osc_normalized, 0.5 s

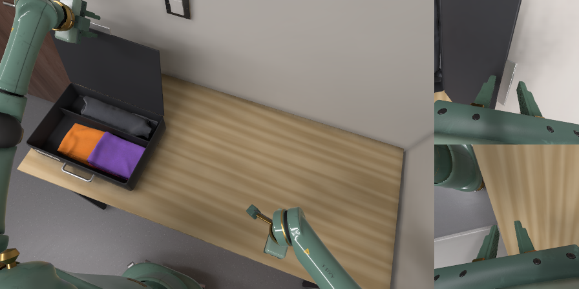R 395 -314 992, 1 0 -100, 100 0 1, 30. L 747 382 1197, 64 -1 -77, 77 -1 64, 40. Base. Camera 242 -190 1838, 39 13 -91, 36 -93 2

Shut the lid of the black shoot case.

[0.000, 0.000, 0.000, 0.000, 0.000, 0.000, 0.46, 0.041, -0.005, -0.085, -0.002, -0.008, -0.003, 0.42, 0.000, 0.000, 0.000]
